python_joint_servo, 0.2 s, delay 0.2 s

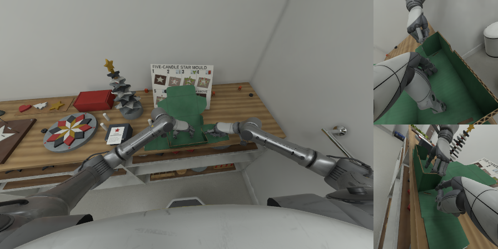R joints 15 56 -43 114 69 -36 -26, 513 -212 20, 11 20 -97, 44 87 23, 0, tips 27 86 102, 31 120 131, 5 43 70, -10 41 63. L joints 30 22 -48 102 53 -68 -26, 529 -17 17, 1 -1 -100, -10 99 -1, 82, tips 10 -1 134, 25 -99 135, 6 -100 135, -11 -102 131. Torso joints 842. Base. Head -4 53. Camera 124 -7 692, 59 -4 -80, -8 -100 0
right.servo_j([0.258, 0.970, -0.744, 1.997, 1.203, -0.627, -0.446])
right.gripper.move(0.000)
right.move_thumb(0.027, 0.086, 0.102)
right.move_index(0.031, 0.120, 0.131)
right.move_middle(0.005, 0.043, 0.070)
right.move_ring(-0.010, 0.041, 0.063)
left.servo_j([0.532, 0.383, -0.840, 1.779, 0.929, -1.185, -0.447])
left.gripper.move(0.082)
left.move_thumb(0.010, -0.001, 0.134)
left.move_index(0.025, -0.099, 0.135)
left.move_middle(0.006, -0.100, 0.135)
left.move_ring(-0.011, -0.102, 0.131)
torso.move(0.842)
base.move(0.000, 0.000, 0.000)
head.move(-0.076, 0.932)

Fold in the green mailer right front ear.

right.servo_j([0.397, 0.954, -0.807, 1.923, 1.460, -0.738, -0.655])
right.move_middle(0.006, 0.043, 0.069)
right.move_ring(-0.011, 0.040, 0.063)
left.servo_j([0.527, 0.379, -0.848, 1.753, 0.928, -1.176, -0.461])
left.gripper.move(0.081)
left.move_thumb(0.011, -0.003, 0.134)
left.move_index(0.025, -0.099, 0.136)
left.move_middle(0.006, -0.101, 0.136)
torso.move(0.841)
head.move(-0.074, 0.931)
